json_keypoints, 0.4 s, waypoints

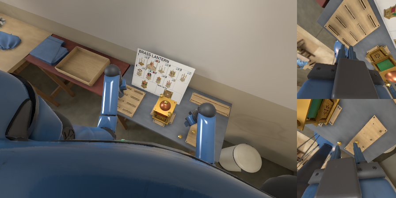R 382 -166 160, 3 6 -100, 61 -79 -3, 42. L 450 298 189, 0 0 -100, 42 -91 0, 13. Base. Camera 91 16 948, 43 12 -89, 26 -97 0
{"right": {"points": [377.7, -173.9, 279.8, 362.7, -141.8, 161.0, 400.4, -191.0, 159.1]}, "left": {"points": [449.3, 297.6, 309.0, 456.7, 282.5, 189.0, 442.6, 312.7, 188.9]}, "base": [0.0, 0.0, 0.000]}

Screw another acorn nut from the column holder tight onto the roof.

{"right": {"points": [375.1, -225.1, 204.3, 346.8, -210.9, 84.5, 402.7, -237.5, 84.1]}, "left": {"points": [449.5, 297.6, 308.9, 456.8, 282.6, 188.9, 442.8, 312.7, 188.9]}}
